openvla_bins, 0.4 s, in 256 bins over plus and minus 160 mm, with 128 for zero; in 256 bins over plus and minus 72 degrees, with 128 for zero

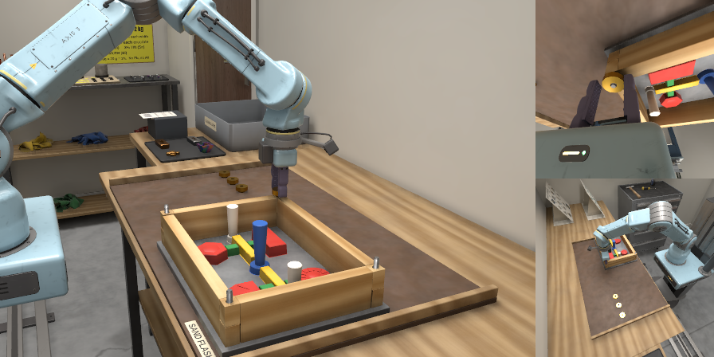R 27 21 1016, -1 95 32, 26 32 -91, 35. Base. Camera 445, 1 -95 -32

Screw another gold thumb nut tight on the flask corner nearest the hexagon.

116 103 159 128 96 117 124 128 128 128
